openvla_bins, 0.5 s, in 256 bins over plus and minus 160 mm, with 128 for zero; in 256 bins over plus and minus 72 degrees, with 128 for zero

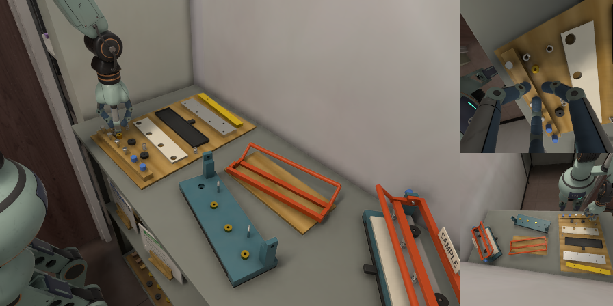R -345 -87 952, -8 77 63, 97 19 -11, 21, tips 0 -19 147, 16 9 147, -16 9 147. Base. Camera 614, 3 -78 -63

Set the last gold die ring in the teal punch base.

119 134 153 128 128 128 38 128 128 128 128 128 128 128 128 128 128 128 128
